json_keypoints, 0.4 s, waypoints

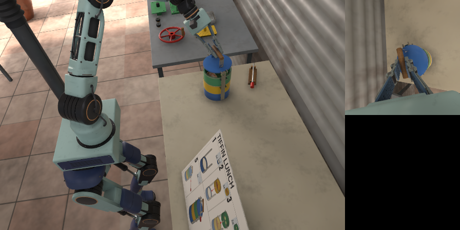R 555 296 250, 47 -35 -81, -88 -20 -43, 16. Base. Camera 354 -597 945, -3 64 -77, 99 -10 -12
{"arm": {"points": [497.8, 338.0, 346.6, 570.7, 299.6, 257.5, 538.9, 292.5, 241.9]}, "base": [0.0, 0.0, 0.000]}

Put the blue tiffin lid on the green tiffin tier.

{"arm": {"points": [498.0, 338.0, 338.9, 563.8, 298.0, 246.3, 546.2, 294.0, 237.7]}, "base": [0.0, -0.1, 0.000]}
